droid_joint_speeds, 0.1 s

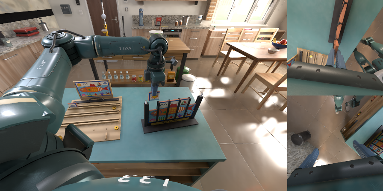R joints 135 60 -99 120 -55 104 -117, 320 -240 418, 0 0 -100, 0 100 0, 110. L joints 103 51 -99 101 -82 89 5, 467 241 257, 1 1 -100, -71 -71 -1, 7. Torso joints 496. Base. Head 34 40. Camera 99 48 584, 63 43 -64, 56 -83 0

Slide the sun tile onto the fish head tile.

[0.00, 0.00, 0.00, 0.00, 0.00, 0.00, 0.00, 0.00, -0.02, 0.02, -0.01, 0.04, -0.02, -0.03, 0.02, 1.00, 0.000, 0.000, 0.000, 0.00, 0.00, 0.00]
